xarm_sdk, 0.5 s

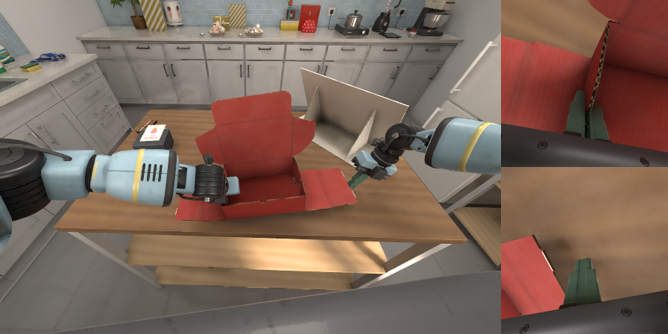R 505 -404 35, 2 32 -95, -18 -93 -32, 0. L 531 28 23, 49 -14 -86, -5 -99 13, 2. Base. Head -7 46. Camera 148 -9 533, 69 -8 -72, -11 -99 0
right.set_servo_cartesian([504.7, -404.0, 34.8, -161.6, 2.2, -10.4])
right.set_gripper_position(0)
left.set_servo_cartesian([531.3, 27.9, 23.0, 171.5, -29.5, 1.0])
left.set_gripper_position(18)
base.move(0.0, 0.0, 0.0)
head.move(-6.6, 46.0)

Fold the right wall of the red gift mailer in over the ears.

right.set_servo_cartesian([506.9, -358.4, 52.0, -167.3, 1.3, -10.6])
left.set_servo_cartesian([530.9, 27.0, 20.0, 174.6, -29.8, -0.5])
left.set_gripper_position(0)
base.move(0.2, 0.0, 0.0)
